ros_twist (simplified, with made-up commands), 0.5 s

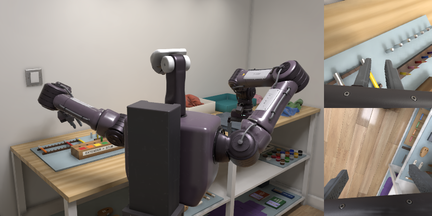R 490 -150 142, 0 0 -100, 0 100 0, 110. L 419 715 105, 60 2 -80, 46 -82 33, 24. Base. Camera -923 -394 621, 88 40 -24, 41 -91 0

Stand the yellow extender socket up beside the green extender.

right_twist: {linear: {x: 0.000, y: 0.000, z: 0.000}, angular: {x: 0.00, y: 0.00, z: 0.00}}
right_gripper: {position: 0.110}
left_twist: {linear: {x: 0.010, y: 0.035, z: -0.039}, angular: {x: -0.16, y: 0.55, z: 0.43}}
left_gripper: {position: 0.024}
cmd_vel: {linear: {x: 0.000, y: 0.000}, angular: {z: 0.000}}
